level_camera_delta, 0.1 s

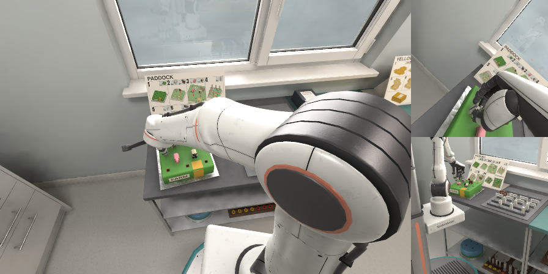R -182 617 463, 1 100 3, -30 -3 95, 15, tips 22 48 176, 34 84 178, 9 84 178, -14 61 80, -31 60 72. Base. Camera 744, 0 76 65, 100 0 0

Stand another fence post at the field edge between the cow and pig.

R500499500500500500501t500499500i500501500m500501500r500500500l501500500 B500500500
